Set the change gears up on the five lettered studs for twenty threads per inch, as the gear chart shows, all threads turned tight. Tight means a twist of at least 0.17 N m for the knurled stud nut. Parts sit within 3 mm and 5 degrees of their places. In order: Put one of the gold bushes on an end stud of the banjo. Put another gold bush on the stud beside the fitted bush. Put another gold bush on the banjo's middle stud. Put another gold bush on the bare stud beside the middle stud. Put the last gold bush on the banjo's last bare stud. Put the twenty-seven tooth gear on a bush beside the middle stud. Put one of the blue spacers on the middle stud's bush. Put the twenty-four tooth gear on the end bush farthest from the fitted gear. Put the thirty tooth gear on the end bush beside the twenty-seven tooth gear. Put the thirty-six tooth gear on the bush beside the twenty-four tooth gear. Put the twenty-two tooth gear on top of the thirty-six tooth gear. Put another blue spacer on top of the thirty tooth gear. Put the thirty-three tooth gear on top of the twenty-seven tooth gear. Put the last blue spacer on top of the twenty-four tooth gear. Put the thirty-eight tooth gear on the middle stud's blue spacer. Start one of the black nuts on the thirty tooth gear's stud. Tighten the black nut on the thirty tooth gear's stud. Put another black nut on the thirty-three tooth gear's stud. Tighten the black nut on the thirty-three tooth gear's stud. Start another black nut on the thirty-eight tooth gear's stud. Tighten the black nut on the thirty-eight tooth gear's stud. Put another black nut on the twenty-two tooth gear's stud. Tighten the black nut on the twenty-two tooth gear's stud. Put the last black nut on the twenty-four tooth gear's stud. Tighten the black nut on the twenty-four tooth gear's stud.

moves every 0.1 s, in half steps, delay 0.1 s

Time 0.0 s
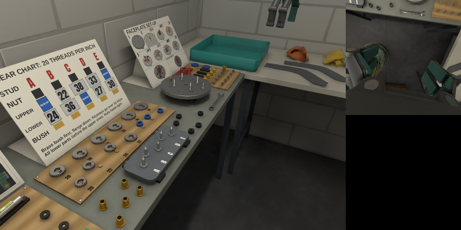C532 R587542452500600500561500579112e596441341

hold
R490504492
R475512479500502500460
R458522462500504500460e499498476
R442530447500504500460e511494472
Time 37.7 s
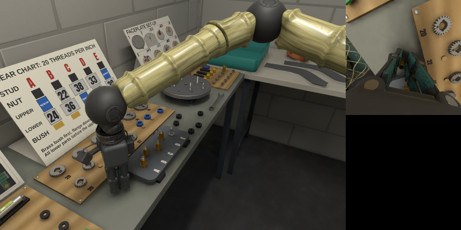C532 R464624359500600500458500591018e562534422

R504456504500502500500
R509434514500508500500e522468511
R515422527500514500500e531464517
R528428549500524500500e547460528
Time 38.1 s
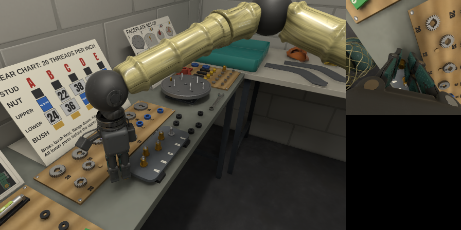C532 R466611362499600500463500593018e566527424

R539442566498530500500e560464537
R546460578498536498500e566474541
R548474584500542498500e568480541
R548488588500544498500e568486541
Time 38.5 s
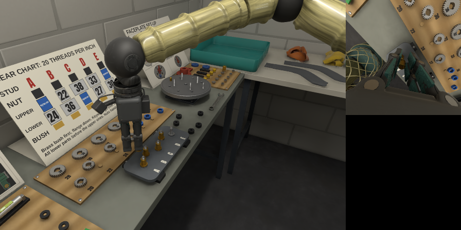C532 R476602379499600499490501599018e581520433

R550494588500542498500e570490539
R552498586500542500500e570494537
R550500588502542500500e567496533
R546502584502538498500e567498531
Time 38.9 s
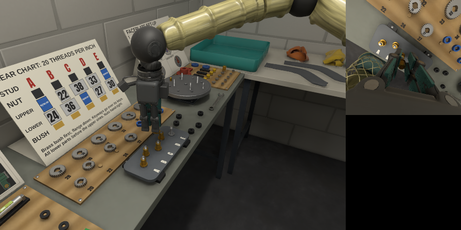C532 R487601398499600499523501597018e597519442

R545508576500534498500e559504527
R535518564500528500500e547508522
R526526547500520500500e531510515
R515528525500512498500e514512509
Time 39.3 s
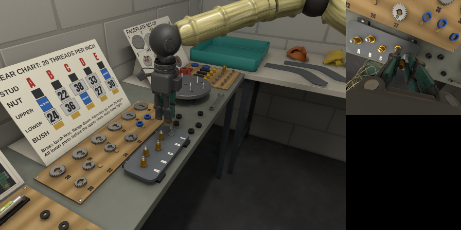C532 R495605413499600499543501590018e608521447

R506522508502506500500
R500512502502502500500
hold
R500500498
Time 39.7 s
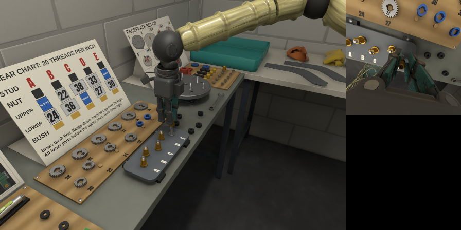C532 R496608414500600500546500589018e608522447

hold
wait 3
R500504500
R500510500
R498518500
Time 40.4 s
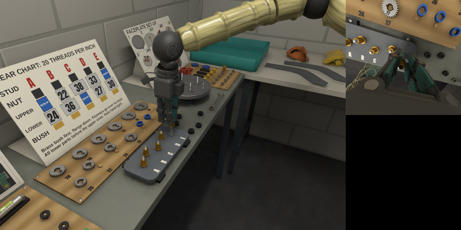C532 R496609414500600500546500589018e608522447

R498526500
R500530500e496518504
R500528498
R500522498
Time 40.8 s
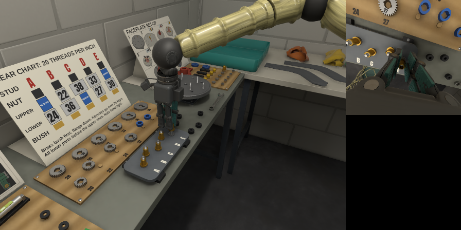C532 R496614414500600500546500589018e607524447

R500512498
R500504500
hold
hold
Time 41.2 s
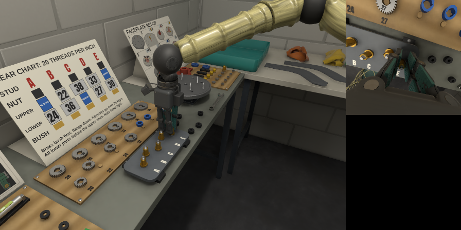C532 R496617414500600500546501589018e606526447

R500500498500500500510
R500500498500500500508
hold
hold
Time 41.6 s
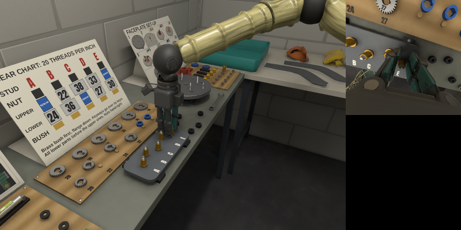C532 R496617414500600500546501589026e606526448

R500496500
R498478500500498500500
R494458498500494500500e500486496
R470446495500480500500e480488489
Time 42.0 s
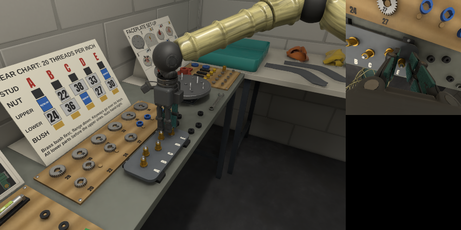C532 R495612414500600500544501590026e607524447

R440448493500464500527e457492480
R416468490500442500500e431506473
R404490488500424500500e417522468
R404514490500416500500e415534466
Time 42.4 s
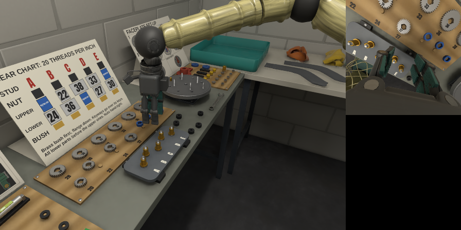C532 R481605412500600499511501599053e598524443

R414534492500416500500e423544468
R440548493502422502500e447544480
R468552497502432502500e470540491
R488542499502454502500
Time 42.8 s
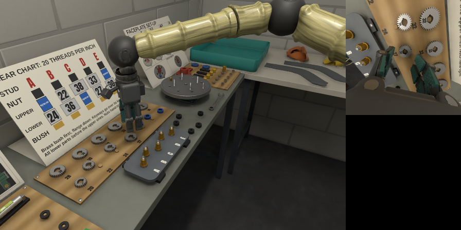C532 R465614411500600499447501585053e580534436

R498530500500478502500
R500516498500492502500
hold
hold
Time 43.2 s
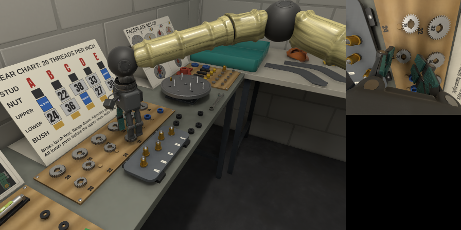C532 R464618411500600499438500578053e579537437

hold
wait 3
R500508502
R500516504
R500520502
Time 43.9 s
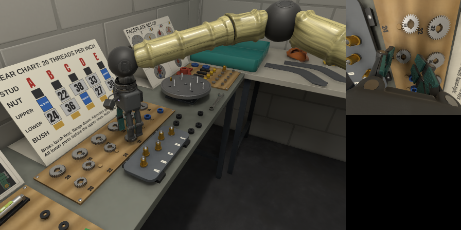C532 R464619411499600499438500579053e579537437

R502518500
R502514498
R500510498
R500506500
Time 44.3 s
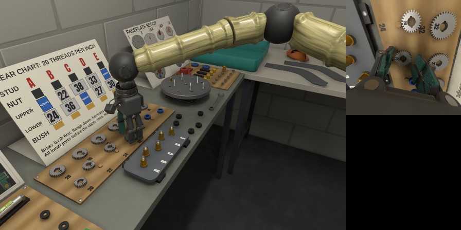C532 R464623411499600499438500579053e579539437

R500502500
R500500500500500500460
R500500498500500500460
R500500498500500500460
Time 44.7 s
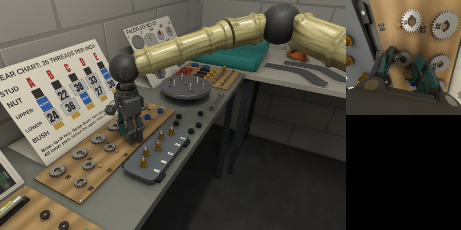C532 R464623411499600499438500579048e579539437

R500498500500500500461
hold
hold
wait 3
R500480498500498500500e504498502
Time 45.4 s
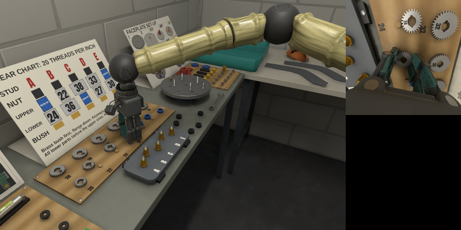C532 R464623411500600499438500579038e579539437

R502458498500496500500e508486502
R512436497500494500500e516470505
R522424493500492500500e524462507
R544428490500490500500e541460516
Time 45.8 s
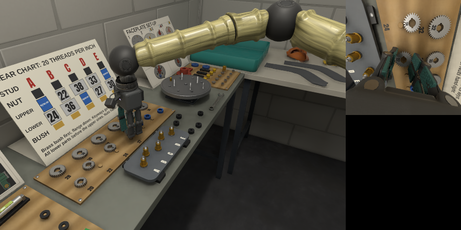C532 R466613411499600499435500576038e583533438

R569448485500488498500e561470527
R581474484498486498500
R581496484498486498500
R567512487500488498500
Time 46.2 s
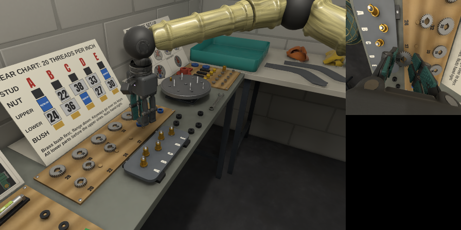C532 R479604408499600500429499571038e593528443

R551520488500492498500e537512520
R528524493498494498500e519516513
R512522499e504510504
R502514498e502506502
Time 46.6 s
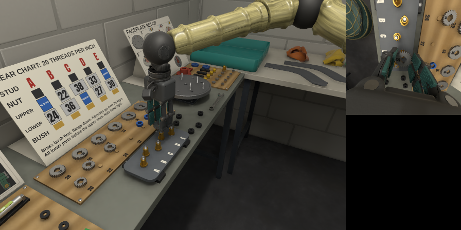C532 R490607406499600499424500565038e602529447

R500504498
hold
hold
hold
hold
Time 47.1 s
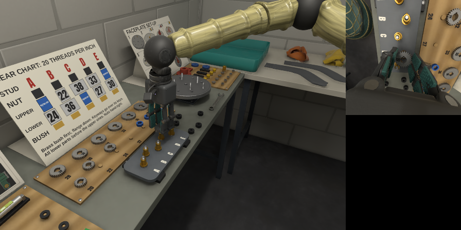C532 R491609406500600499424501565038e602530447

hold
R500502500
R500508500
R500518500
R500524500
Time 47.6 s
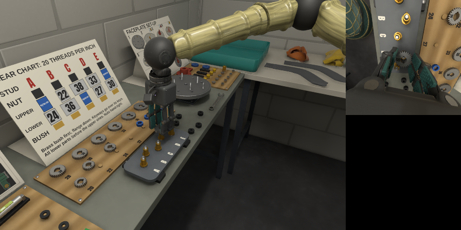C532 R491611406500600499424501565038e602531447

R500526500
R500524498e496516502
R500520498502502502500
R500512500502504502500
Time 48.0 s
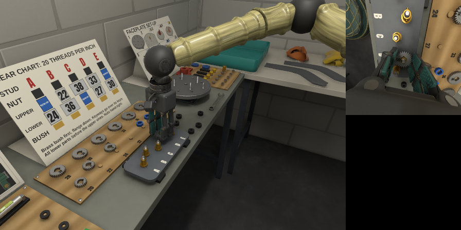C532 R491617406499600499425500566038e601533447

R500504500500504500500
hold
hold
hold
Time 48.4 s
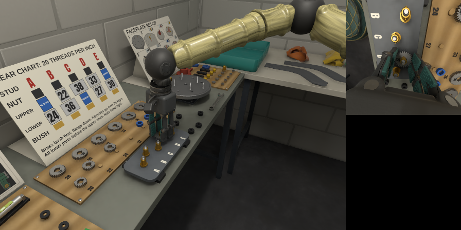C532 R491618406499600499426500567038e601533447

hold
R500500500500500500510
R500500500500500500508
hold
hold
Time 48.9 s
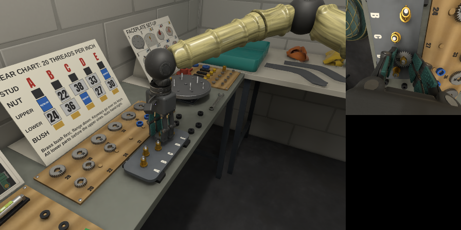C532 R491618406499600499426500567046e601534447

R500488498
R500466498500498500500
R489448512500496500500e500482496
R472442533500492500500e492486494
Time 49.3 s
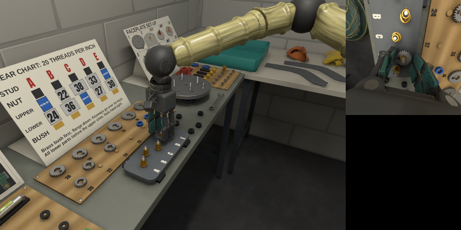C532 R490613406499600499425500566046e601531447

R453452556500484500490e482494491
R441474571500478500500e467504486
R434500577500472500500e457516484
R437520575502470500500e453528484
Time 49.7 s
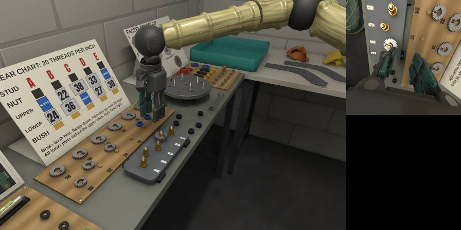C532 R481604418499600499418500558037e597530445

R449538562502472500500e462538488
R466552541502474502500
R483550521502480502500
R494538506502490502500
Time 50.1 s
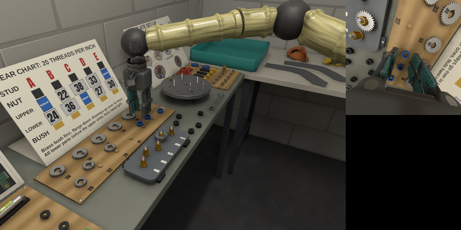C532 R470613432500600499407500537036e588539442

R498524498502496502500
R500510498
hold
R500500500500500500500
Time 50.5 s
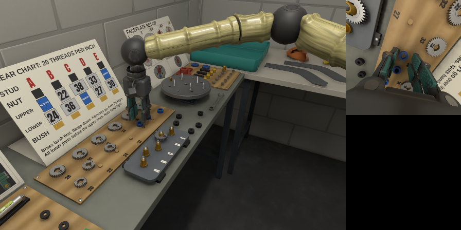C532 R469618432499600499406499534036e588540442

hold
hold
R500498498
hold
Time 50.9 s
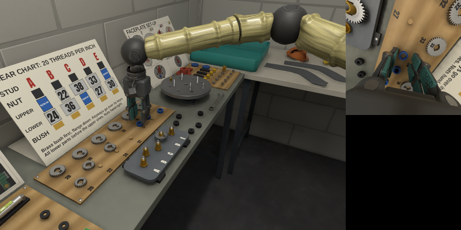C532 R469618432499600499406500534036e588540442

hold
hold
R500508498
R500518498500498500500
R500522498e500516502
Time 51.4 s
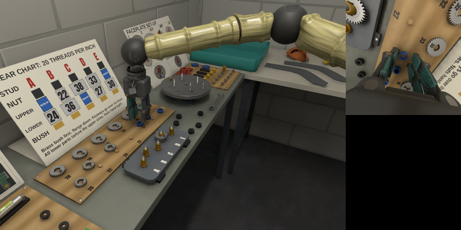C532 R469618432499600499406499534036e588540442

R500520500
R500516500
R500510498
R500504498
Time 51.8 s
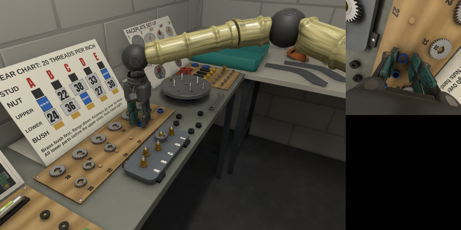C532 R469623432499600499406500533036e587543442

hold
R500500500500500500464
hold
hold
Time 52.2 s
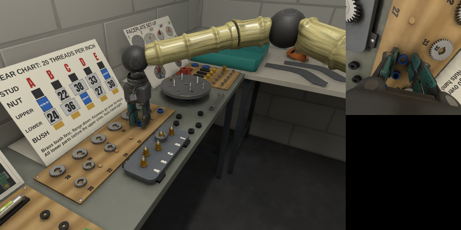C532 R469623432499600499406500533023e587543442

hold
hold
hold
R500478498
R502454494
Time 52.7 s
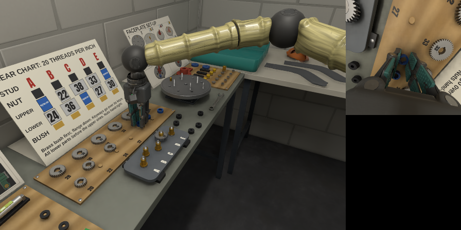C532 R469622432499600499406500533022e587542442

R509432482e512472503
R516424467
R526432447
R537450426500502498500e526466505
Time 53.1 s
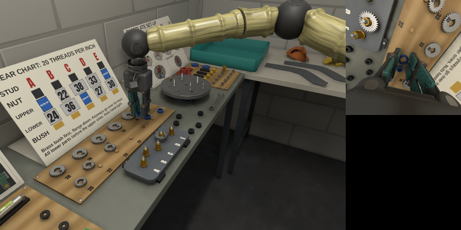C532 R473607425499600500406499533023e591534443

R542472412500504498500e522476505
R544488408498504498500e520482505
R544500410e514486503
R542506414498504500500e510490502
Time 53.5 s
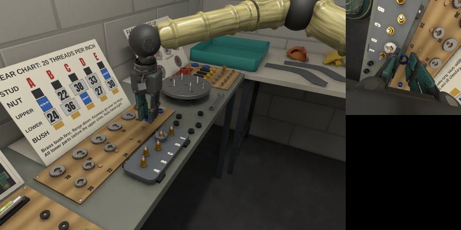C532 R482603407499600500406499535022e595530444

R535514428e506496502
R527522445498502498500e498504500
R515528469
R505526486
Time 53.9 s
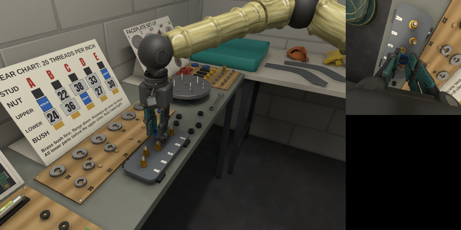C532 R489606393499600500407500537022e596528444

R500514496
hold
hold
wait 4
R500504500500496500500
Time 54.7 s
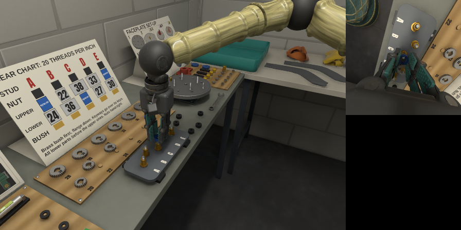C532 R489609393500600499407500537022e596530444

R500510500500494500500
R500518500500496500500
R500524500
R500528498e498520504
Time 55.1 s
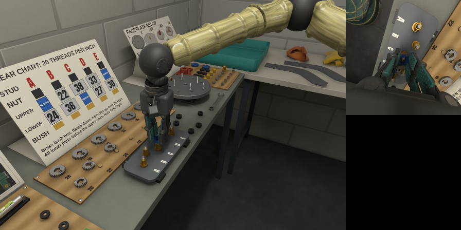C532 R489611393500600499406500535022e595531444

R500528498
R500522500
R500512500
hold
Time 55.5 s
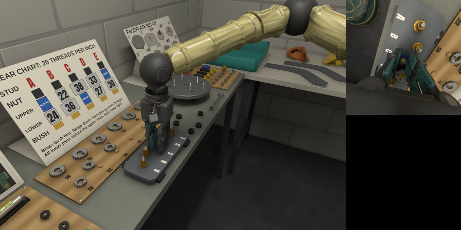C532 R489617393500600499406500535022e595534445

hold
R500500500
hold
R500500498500500500510
R500500498500500500508
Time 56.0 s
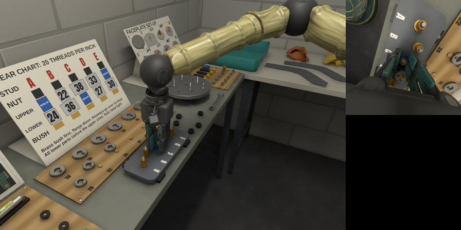C532 R489618393500600499406500535022e595534445

hold
hold
R500496500
R500478500500498500500
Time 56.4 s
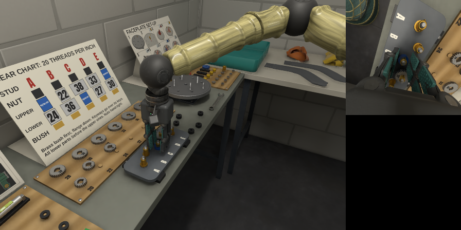C532 R489618393500600499406500535030e595534445

R494458500
R474444503500494500500e488480489
R448444504500486500519e467488480
R424462509500476500500e447496472
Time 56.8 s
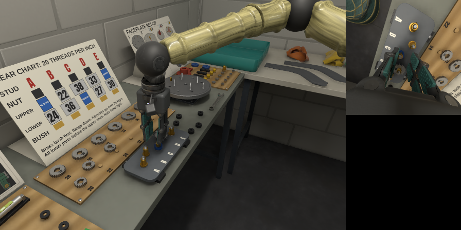C532 R485608393499600499405500531030e594531443

R410482508500468500500e432506463
R403496510502462500500e426518459
R403506510502458502500e424526457
R411522510500456502500e432532459
